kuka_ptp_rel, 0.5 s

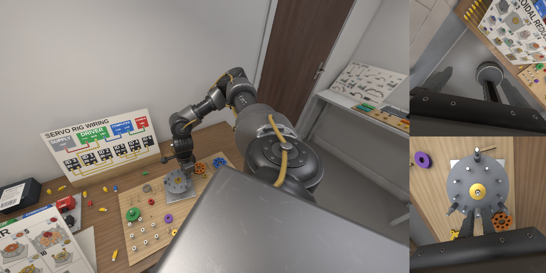R joints 86 62 -119 113 -60 -14 -101, 393 -423 104, 0 0 -100, 85 -52 -1, 18. L joints 131 40 -122 96 -83 30 139, 521 360 445, 0 0 -100, 0 -100 0, 110. Torso joints 851. Base. Head -60 42. Camera 92 -72 754, 37 -64 -67, -87 -50 0

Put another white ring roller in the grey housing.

R: PTP_REL {A1 5.33, A2 -0.12, A3 2.69, A4 6.40, A5 -7.20, A6 2.30, A7 10.21}
R: GRIP(21.6)
L: PTP_REL {A1 -0.04, A2 0.01, A3 -0.06, A4 -0.14, A5 0.01, A6 0.01, A7 -0.15}
